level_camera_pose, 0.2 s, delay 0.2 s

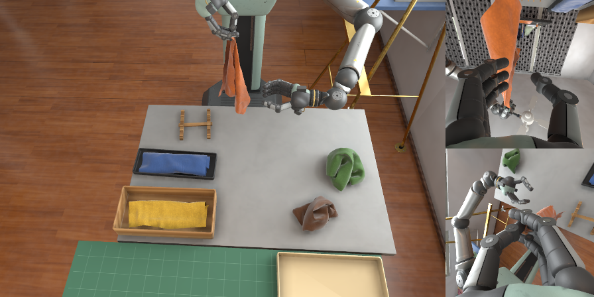R 6 652 841, 55 81 -20, -82 48 -32, 0, tips 0 2 143, 23 -7 143, 0 15 149, -23 -4 143. L 125 888 787, -99 6 13, -13 0 -99, 36, tips 0 28 145, 23 -26 146, 0 -26 147, -23 -26 146. Base. Camera 1870, -3 84 54, 100 4 0
R501663460555581480418548468000t500500500i500500500m500500500r500500500 L531722447401506513487500401036t500500500i500500500m500500500r500500500 B500500500

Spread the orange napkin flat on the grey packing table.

R501663459555581479417556497000t500511493m500482494r500500499 Li500501500m500499500
